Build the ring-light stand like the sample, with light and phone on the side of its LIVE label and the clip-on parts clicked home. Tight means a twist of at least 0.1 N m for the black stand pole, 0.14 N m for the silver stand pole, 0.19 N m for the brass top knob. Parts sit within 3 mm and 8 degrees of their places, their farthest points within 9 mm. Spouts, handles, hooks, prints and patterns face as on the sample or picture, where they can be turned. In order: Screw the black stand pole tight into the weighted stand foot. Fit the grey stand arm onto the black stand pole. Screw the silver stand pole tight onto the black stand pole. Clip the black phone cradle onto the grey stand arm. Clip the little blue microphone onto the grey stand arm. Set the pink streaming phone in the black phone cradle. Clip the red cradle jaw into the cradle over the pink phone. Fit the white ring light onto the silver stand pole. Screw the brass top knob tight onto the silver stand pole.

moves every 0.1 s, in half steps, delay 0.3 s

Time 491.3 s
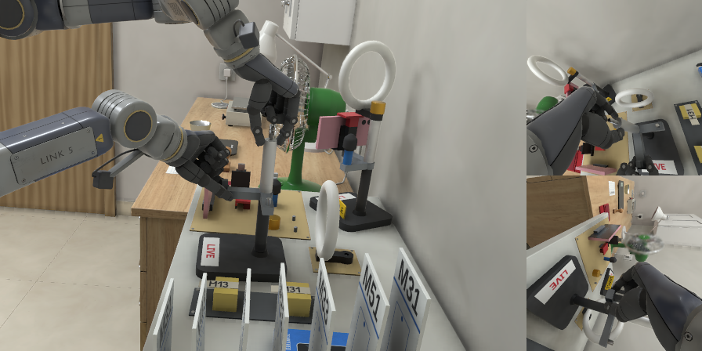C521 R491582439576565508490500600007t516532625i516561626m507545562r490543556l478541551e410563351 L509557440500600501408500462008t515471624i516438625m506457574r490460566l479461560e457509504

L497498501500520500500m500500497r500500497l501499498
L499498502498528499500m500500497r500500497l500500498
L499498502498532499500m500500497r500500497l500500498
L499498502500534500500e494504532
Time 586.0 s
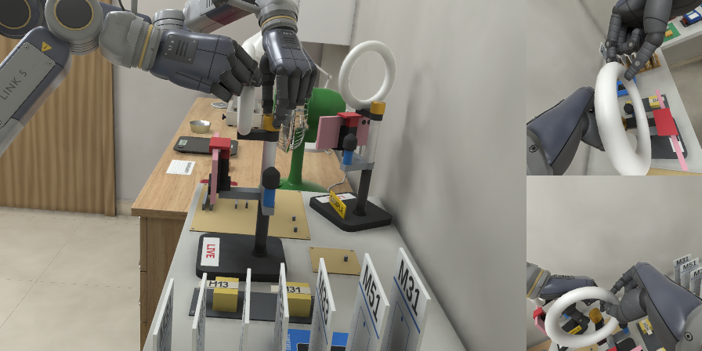C521 R497532424560550563579478443008t515530624i515561625m507545563r490543556l478542551e411572367 L508548440494600498462500592016t514474624i516432625m506455569r490458561l478459555e454528516

Lt497482495
Lt497481495i503519494
Lt499480495i503519494
Lt501479495
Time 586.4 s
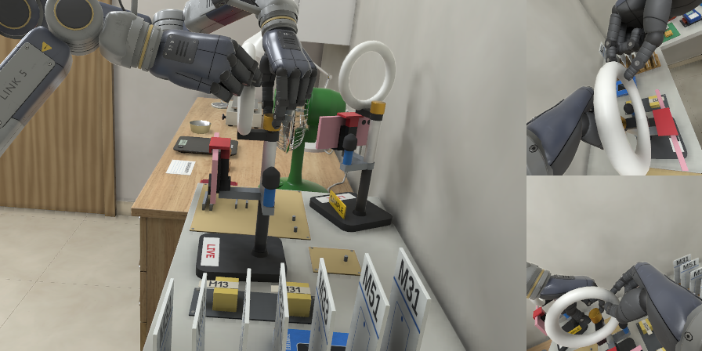C521 R497532424560550563579478443008t515530624i515561625m507545563r490543556l478542551e411572367 L508549440494600498462500592012t512472624i517435625m506455569r490458561l478459555e454528516

Li502520494
Lt503479496i501520494
Lt504479496
Lt505479497i497519493
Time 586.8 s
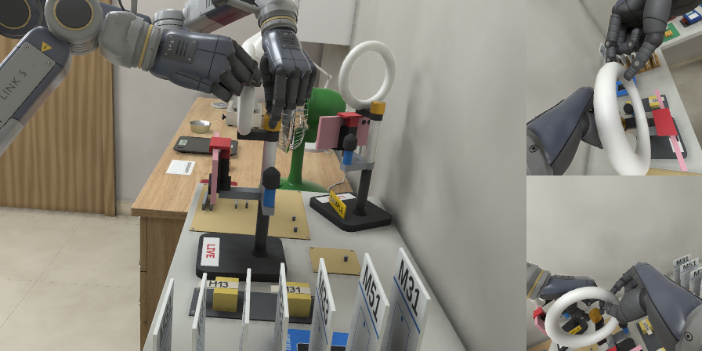C521 R497532424560550563579478443008t515530624i515561625m507545563r490543556l478542551e411572367 L508549440494600498462500592009t506470624i523436626m506455569r490458561l478459555e454528516

Lt497499500i503502499
Lt496502500i504499499
Lt497504500
L498500499t501506500i498495500
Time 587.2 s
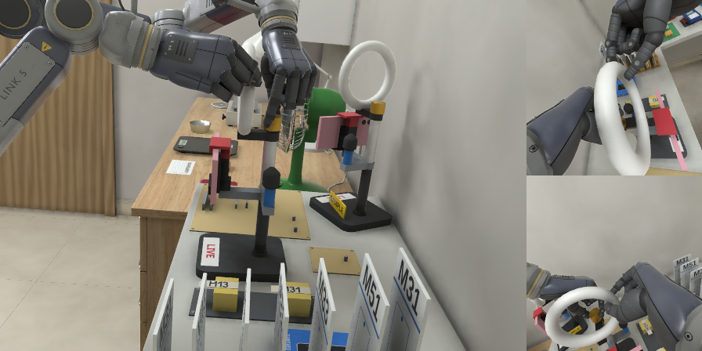C521 R497532424560550563579478443008t515530624i515561625m507545563r490543556l478542551e411572367 L508548440494600498462500592003t500465624i530440626m506455569r490458561l478459555e454528516

Lt509508500i492492500
Lt514508500i486492500
Lt514506500i487495500
Lt509498500i492503500
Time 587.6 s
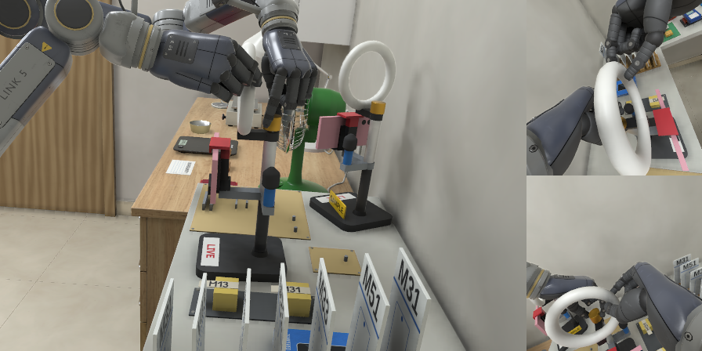C521 R497532424560550563579478443008t515530624i515561625m507545563r490543556l478542551e411572367 L509549440494600498462500592012t501472624i528435625m506455569r490458561l478459555e454528516

Lt505488498i498513498
Lt502480496i501519496
Lt498482495i503519494
Lt498482495i503519494
